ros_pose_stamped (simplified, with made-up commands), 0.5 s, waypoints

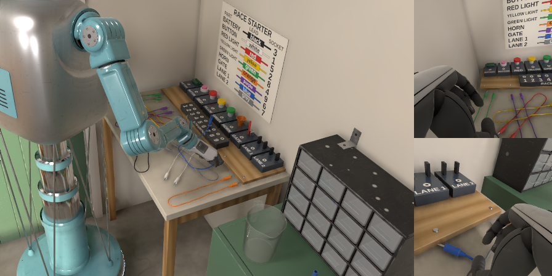R 345 -470 29, 46 -2 -89, -5 -100 0, 12, tips 17 28 106, 18 66 108, 7 44 74. L 382 113 297, -4 -50 -86, -100 8 -1, 12, tips 17 -28 107, 17 -66 108, 6 -44 74. Base. Camera -757 -979 994, 73 36 -58, 50 -86 9
right_pose: {position: {x: 0.3454, y: -0.4696, z: 0.0292}, orientation: {x: 0.971, y: -0.025, z: 0.237, w: 0.006}}
right_gripper: {position: 0.0118}
right_thumb: {thumb_x: 0.0171, thumb_y: 0.0283, thumb_z: 0.1060}
right_index: {index_x: 0.0175, index_y: 0.0662, index_z: 0.1077}
right_middle: {middle_x: 0.0066, middle_y: 0.0440, middle_z: 0.0740}
left_pose: {position: {x: 0.3822, y: 0.1129, z: 0.2973}, orientation: {x: 0.653, y: -0.711, z: 0.179, w: 0.190}}
left_gripper: {position: 0.0118}
left_thumb: {thumb_x: 0.0172, thumb_y: -0.0280, thumb_z: 0.1067}
left_index: {index_x: 0.0174, index_y: -0.0658, index_z: 0.1076}
left_middle: {middle_x: 0.0064, middle_y: -0.0437, middle_z: 0.0740}
base: {forward: 0.0000, left: 0.0000, turn_left: 0.000}

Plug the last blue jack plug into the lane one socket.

right_pose: {position: {x: 0.3814, y: -0.4697, z: 0.0109}, orientation: {x: 0.952, y: 0.000, z: 0.306, w: 0.000}}
right_gripper: {position: 0.0117}
right_thumb: {thumb_x: 0.0169, thumb_y: 0.0280, thumb_z: 0.1057}
right_index: {index_x: 0.0182, index_y: 0.0667, index_z: 0.1074}
right_middle: {middle_x: 0.0066, middle_y: 0.0440, middle_z: 0.0742}
left_pose: {position: {x: 0.3822, y: 0.1127, z: 0.2974}, orientation: {x: 0.653, y: -0.711, z: 0.178, w: 0.190}}
left_gripper: {position: 0.0124}
left_thumb: {thumb_x: 0.0173, thumb_y: -0.0279, thumb_z: 0.1067}
left_index: {index_x: 0.0169, index_y: -0.0664, index_z: 0.1081}
left_middle: {middle_x: 0.0064, middle_y: -0.0443, middle_z: 0.0744}
base: {forward: 0.0000, left: -0.0001, turn_left: 0.000}
